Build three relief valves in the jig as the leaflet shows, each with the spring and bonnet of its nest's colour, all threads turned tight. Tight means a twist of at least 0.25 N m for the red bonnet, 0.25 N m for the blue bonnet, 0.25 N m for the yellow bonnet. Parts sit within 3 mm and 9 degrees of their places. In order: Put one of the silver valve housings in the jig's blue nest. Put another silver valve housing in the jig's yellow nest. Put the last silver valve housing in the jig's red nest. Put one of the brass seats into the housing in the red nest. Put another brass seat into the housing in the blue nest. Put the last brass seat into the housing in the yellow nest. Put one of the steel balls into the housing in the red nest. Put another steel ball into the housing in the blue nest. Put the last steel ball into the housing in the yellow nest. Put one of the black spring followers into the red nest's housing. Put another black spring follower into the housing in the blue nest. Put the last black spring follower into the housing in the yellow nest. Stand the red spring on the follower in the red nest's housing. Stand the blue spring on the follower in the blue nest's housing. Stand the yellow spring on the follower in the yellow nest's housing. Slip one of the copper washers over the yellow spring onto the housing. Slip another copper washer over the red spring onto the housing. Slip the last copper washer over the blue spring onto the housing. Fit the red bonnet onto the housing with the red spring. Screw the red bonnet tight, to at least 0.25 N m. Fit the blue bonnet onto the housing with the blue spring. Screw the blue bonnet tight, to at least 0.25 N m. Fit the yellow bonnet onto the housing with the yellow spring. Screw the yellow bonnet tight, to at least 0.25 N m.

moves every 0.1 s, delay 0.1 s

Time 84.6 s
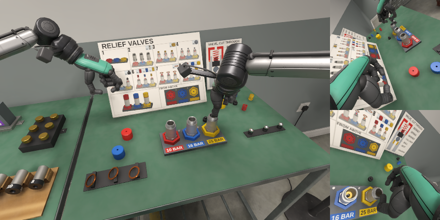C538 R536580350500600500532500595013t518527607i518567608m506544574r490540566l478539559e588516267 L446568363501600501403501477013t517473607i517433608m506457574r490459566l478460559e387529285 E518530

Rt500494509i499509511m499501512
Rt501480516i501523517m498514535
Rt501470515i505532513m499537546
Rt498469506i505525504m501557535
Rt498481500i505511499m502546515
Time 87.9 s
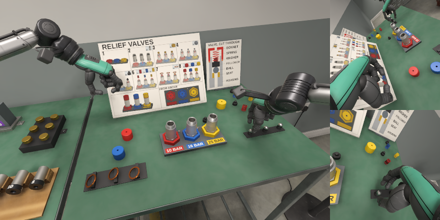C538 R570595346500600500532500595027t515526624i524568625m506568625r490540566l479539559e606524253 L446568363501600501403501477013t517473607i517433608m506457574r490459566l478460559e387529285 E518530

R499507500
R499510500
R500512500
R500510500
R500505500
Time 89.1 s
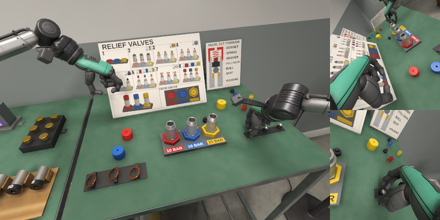C538 R569601347499600501532500595022t515528624i524566625m506565625r490540566l479539559e606527254 L446568363501600501403501477013t517473607i517433608m506457574r490459566l478460559e387529285 E518530

Ri500495500m500496500
Rt500503500i500495500m500496500
Rt500503500i500495500m500496500
Ri500495500m500496500
Rt500503500i500495500m500495500
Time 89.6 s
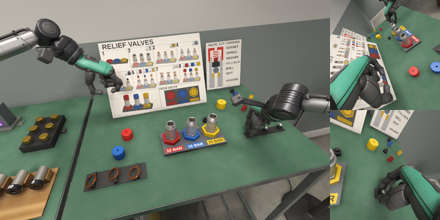C538 R569601347499600501532500595012t515532624i524558625m506559625r490540566l479539559e606527254 L446568363501600501403501477013t517473607i517433608m506457574r490459566l478460559e387529285 E518530

Rt500499501i500495500m500501500
Rt500501500i500499499m500499499
Rt500506498i499498498m500497498r500500499l500500499
Ri499500499m500497499r500500497l500500497
Ri500499500
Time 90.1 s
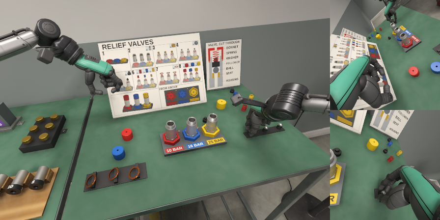C538 R569601347499600501532500595008t515532624i524554625m506558625r490540566l479539559e606527254 L446568363501600501403501477013t517473607i517433608m506457574r490459566l478460559e387529285 E518530

Rt500504499i500498500m500497499r500500497l501500497
Rm500496499r500501498l501501498
Rr500501498
hold
hold
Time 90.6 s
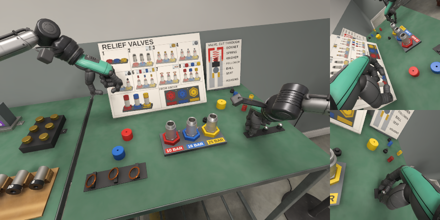C538 R569601347499600501532500595008t515533624i524554625m506558626r490541561l479540555e606527254 L446568363501600501403501477013t517473607i517433608m506457574r490459566l478460559e387529285 E518530

R500495500
R499489500
R495480500e498489500
R490471499e496484501
R478467498
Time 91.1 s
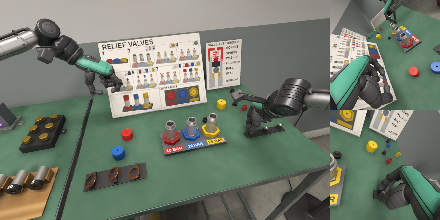C538 R568596347499600501532500595008t515533624i524554625m506557626r490541561l479540555e605524254 L446568363501600501403501477013t517473607i517433608m506457574r490459566l478460559e387529285 E518530

R467468498
R458472498
R453476497e478485517
R449481497e473486519
R448485497t501505499r499501499l500500499e472489519
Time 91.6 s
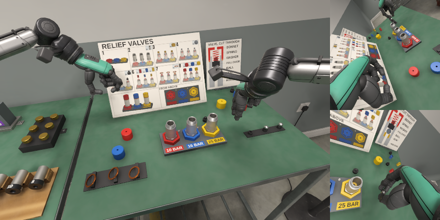C538 R550580346499600501532500595008t515533624i524554625m506557626r490541561l479540555e598516259 L446568363501600501403501477013t517473607i517433608m506457574r490459566l478460559e387529285 E518530

R447489496e470492519
R447490497r500501499e465493520
R447494496t500505499e463495519
R448498497
R451502497500500500500
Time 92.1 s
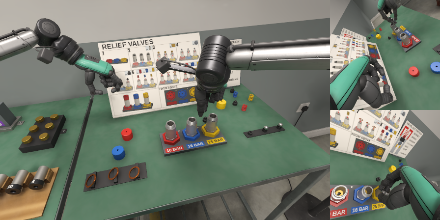C538 R521574344499600501533500595007t516533624i524554625m506557626r490542560l479540554e580512269 L446568363500600501403501477013t517473607i517433608m506457574r490459566l478460559e387529285 E518530

R457506497
R469511498
R480514498
R490510499
hold
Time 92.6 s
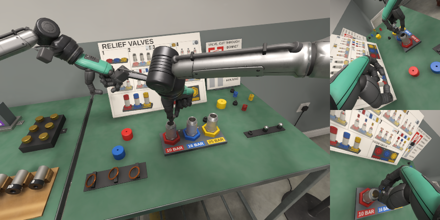C538 R501579343499600500533500595007t516533624i524554625m506557626r490542560l479540554e565515276 L446568363501600501403501477013t517473607i517433608m506457574r490459566l478460559e387529285 E518530

hold
hold
hold
R500502500
R500504500
R500505499e498498500
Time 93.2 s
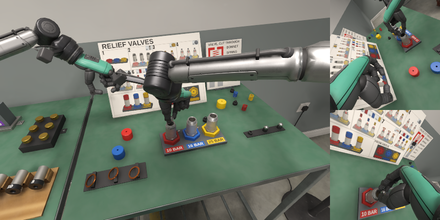C538 R500580343499600501533500595007t516533624i524554625m506557626r490542560l479540554e564516276 L446568363501600501403501477013t517473607i517433608m506457574r490459566l478460559e387529285 E518530

R500504499
R500503500
R500502500
hold
Rt499506498m500496498
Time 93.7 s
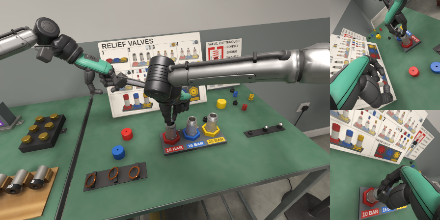C538 R500582343499600501533500595007t516533624i524554625m506557625r490542560l479540554e564515276 L446568363501600501403501477013t517473607i517433608m506457574r490459566l478460559e387529285 E518530

Rr500500499
Rt499507498l500501499
Rt500505499m500497499
R500500500t500502500i500499500m500499500l501500500
R500498500t500499500i500501500m500501500r500500501l500499501
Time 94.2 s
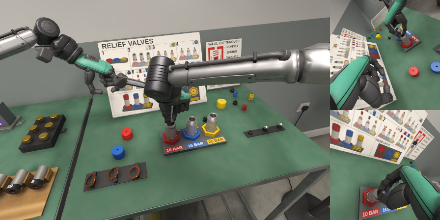C538 R500582343499600501533499595007t515533624i524554625m507557625r490542559l478541553e564515276 L446568363501600501403501477013t517473607i517433608m506457574r490459566l478460559e387529285 E518530

Rt500499500i500502500
Rt500498500i500503500m500502500
Rt500498500i500503500m500503500
Rt500495500i500507500m500507500r500500501l500500501
Ri500510500m500507500r500499503l501499502
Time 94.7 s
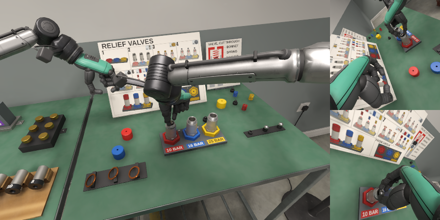C538 R500581343499600501533500595013t515530624i524557625m507560626r490542560l478540554e564515276 L446568363501600501403501477013t517473607i517433608m506457574r490459566l478460559e387529285 E518530

Rt500498500i500508500r500498503l501499503
Rr500498503l501499503
Rr500500502l500500502
R502499499t500499500i500502500m500502500r500500502l500500502
R513495500
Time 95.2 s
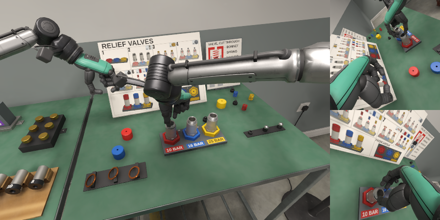C538 R500581343499600501533500595024t515527624i524566625m507567626r491540564l479539558e564515276 L446568363501600501403501477013t517473607i517433608m506457574r490459566l478460559e387529285 E518530

R527491502r500500502
R539492503t500499500
R546495504e533497488
R550497504e534497484
R552498504e535500483
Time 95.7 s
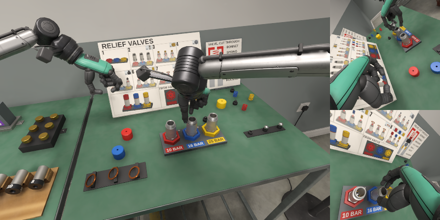C538 R515579344499600501533500595027t515526624i524568625m507568626r491540566l479539559e576514272 L446568363501600501403501477013t517473607i517433608m506457574r490459566l478460559e387529285 E518530

R552500504e533502482
R552501504e531502480
R553503504e529504480
R552505504e526507481
R552506504e524507481
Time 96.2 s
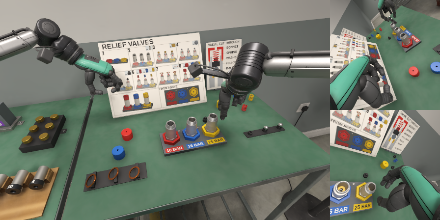C538 R544579347499600501533500595028t515525624i524568625m507568626r491540566l479539559e594515262 L446568363501600501403501477013t517473607i517433608m506457574r490459566l478460559e387529285 E518530

R552507504e521508482
R551510504e519509483
R549513504
R543519503
R536519503
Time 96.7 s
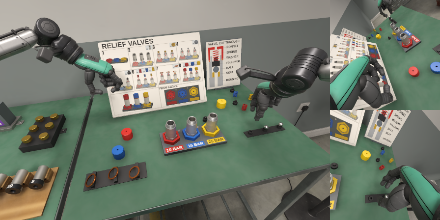C539 R572584348499600500532500595028t515525624i524568625m507568626r491540566l479539559e606519252 L446568363501600501403501477013t517473607i517433608m506457574r490459566l478460559e387529285 E518530

R524522501
R513521500
R505513500
hold
hold
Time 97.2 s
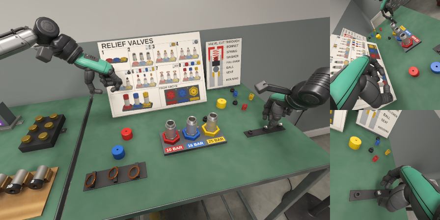C539 R584594349499600501532500595028t515525624i524568625m507568626r491540566l479539559e609525250 L446568363501600501403501477013t517473607i517433608m506457574r490459566l478460559e387529285 E518530

hold
R499503500
R499507500499499499500
R500511500e497501504
R500512500500500500500e498502503
R500509500e499503502
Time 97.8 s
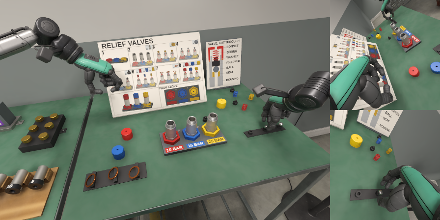C538 R584598349500600500532500595028t515525624i524568625m507568626r491540566l479539559e608526251 L446568363501600501403501477013t517473607i517433608m506457574r490459566l478460559e387529285 E518530

R500506499e500503501
R500501500
hold
hold
R500500500t500503500i500497500m500496500
Rt500505500i500495500m500494500
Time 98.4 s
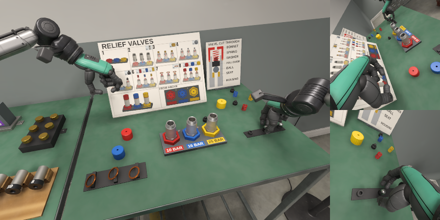C538 R584600349500600500532500595028t515525624i524568625m507568626r491540566l479539559e608527251 L446568363501600501403501477013t517473607i517433608m506457574r490459566l478460559e387529285 E518530

Rt500505500m500494500
Rt500505500i500495500m500494500
Rt500504500i500495500m500494500
Rt500504500i500495500m500494500
Rt500505500i500495500m500494499
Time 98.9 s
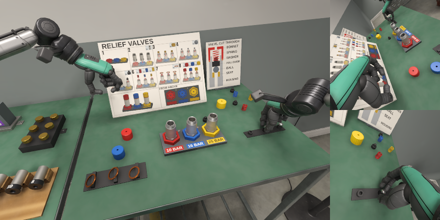C538 R584601349500600500532500595013t515532624i524561625m507560626r491540566l479539559e608527251 L446568363501600501403501477013t517473607i517433608m506457574r490459566l478460559e387529285 E518530

Rt499500500i500495500m499499499
Ri500495500
Rt500500499i500494500
Rt501507498i499499499m500496499r499500499
Rt501510498i499499499m500495499r500500497l500501498
